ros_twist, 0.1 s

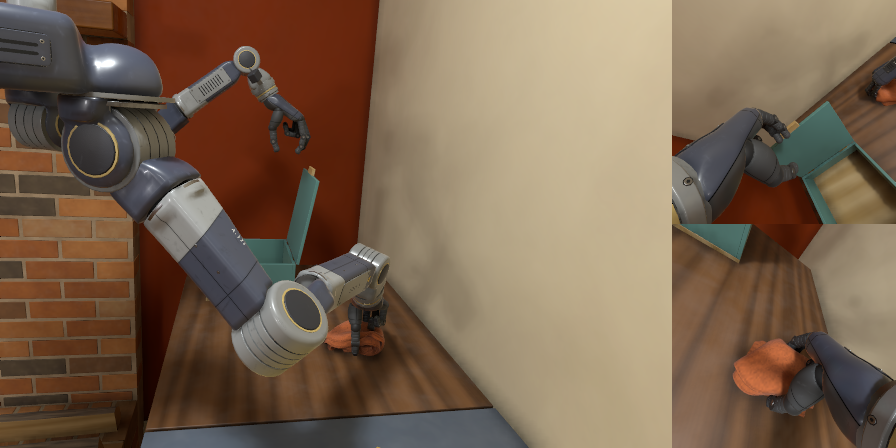R 561 -192 794, 1 0 -100, 78 62 0, 67, tips 15 7 124, 24 84 125, 6 93 125, -10 40 66, -21 39 60. L 618 184 1162, 0 0 -100, -82 57 0, 40, tips 15 -19 124, 23 -74 125, 6 -74 125, -10 -40 67, -21 -39 60. Base. Camera -106 -829 1270, 65 72 -24, 75 -65 8

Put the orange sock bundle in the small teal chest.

right_twist: {linear: {x: 0.000, y: 0.000, z: 0.000}, angular: {x: 0.00, y: 0.00, z: 0.00}}
right_gripper: {position: 0.041}
right_thumb: {thumb_x: -0.001, thumb_y: 0.027, thumb_z: 0.001}
right_index: {index_x: 0.000, index_y: -0.029, index_z: 0.001}
right_middle: {middle_x: 0.000, middle_y: -0.031, middle_z: -0.001}
right_ring: {ring_x: 0.000, ring_y: 0.000, ring_z: 0.000}
right_little: {little_x: 0.000, little_y: 0.000, little_z: 0.000}
left_twist: {linear: {x: 0.000, y: 0.000, z: 0.000}, angular: {x: 0.00, y: 0.00, z: 0.00}}
left_gripper: {position: 0.040}
left_thumb: {thumb_x: 0.000, thumb_y: 0.000, thumb_z: 0.000}
left_index: {index_x: 0.000, index_y: 0.000, index_z: 0.000}
left_middle: {middle_x: 0.000, middle_y: 0.000, middle_z: 0.000}
left_ring: {ring_x: 0.000, ring_y: 0.000, ring_z: 0.000}
left_little: {little_x: 0.000, little_y: 0.000, little_z: 0.000}
cmd_vel: {linear: {x: 0.000, y: 0.000}, angular: {z: 0.00}}
